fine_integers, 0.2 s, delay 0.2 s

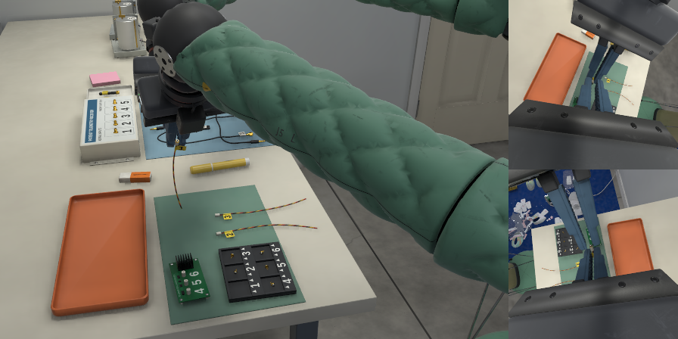R 836 -143 193, 11 60 -79, 99 -10 6, 5. L 837 -118 217, 2 -61 -79, -100 -4 1, 9. Camera 959 600 571, -27 -82 -50, -95 32 0
83644,-14302,19292,-19515,-18038,-7245,497,83671,-11777,21689,18896,-18017,6281,876

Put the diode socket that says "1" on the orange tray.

86148,-15223,19119,-20719,-18949,-5394,0,82740,-8658,22460,21904,-15910,4899,938
